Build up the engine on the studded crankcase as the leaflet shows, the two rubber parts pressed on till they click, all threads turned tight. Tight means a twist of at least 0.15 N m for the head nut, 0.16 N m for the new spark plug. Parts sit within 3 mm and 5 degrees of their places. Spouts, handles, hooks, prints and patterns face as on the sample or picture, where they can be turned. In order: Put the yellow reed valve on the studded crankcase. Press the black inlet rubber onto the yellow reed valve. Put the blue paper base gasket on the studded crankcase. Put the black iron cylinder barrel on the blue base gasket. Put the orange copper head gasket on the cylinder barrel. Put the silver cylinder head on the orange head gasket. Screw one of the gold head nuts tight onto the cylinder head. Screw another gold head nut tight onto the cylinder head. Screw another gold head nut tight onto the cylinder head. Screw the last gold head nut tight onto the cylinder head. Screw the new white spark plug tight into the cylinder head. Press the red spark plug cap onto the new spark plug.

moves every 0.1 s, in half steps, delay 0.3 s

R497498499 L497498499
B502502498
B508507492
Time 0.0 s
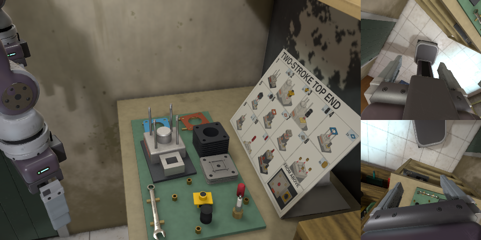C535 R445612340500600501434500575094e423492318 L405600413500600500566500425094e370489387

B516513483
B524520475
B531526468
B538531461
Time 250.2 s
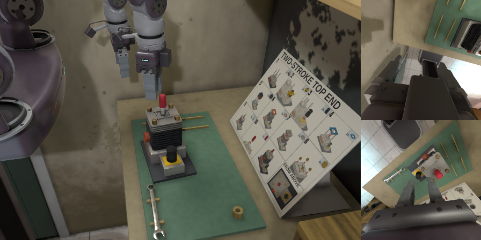C535 R485607425501600501523499597035e451497393 L454620486500600500528500404094e437496475

hold
hold
hold
hold
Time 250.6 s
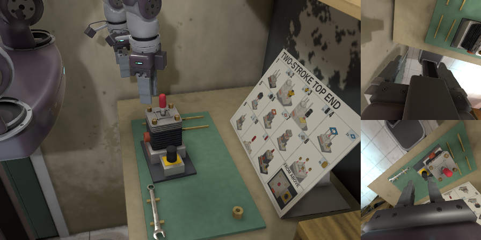C535 R483606419501600501523499597035e449495389 L454620486500600500529500404094e437496475

hold
hold
R498498496
hold
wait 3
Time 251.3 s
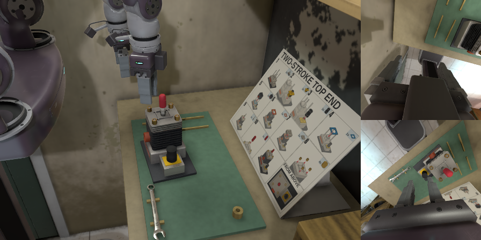C535 R483606419501600500523500597035e449495389 L454620486500600500528500404094e437496475

hold
hold
hold
hold
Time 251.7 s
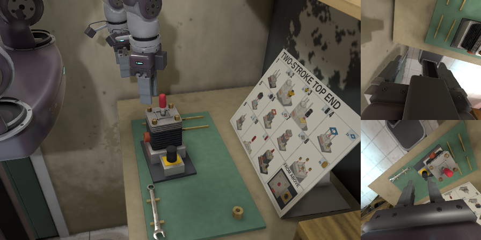C535 R483606419501600500523500597035e449495389 L454620486500600500528500404094e437496475

hold
hold
hold
hold
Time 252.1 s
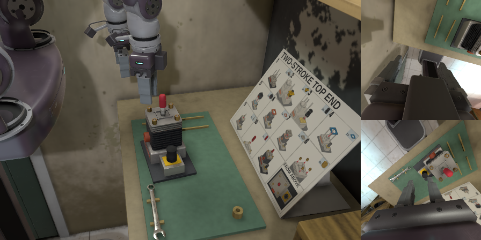C535 R483606419501600500523500597035e449495389 L454620486500600500528500404094e437496475

done
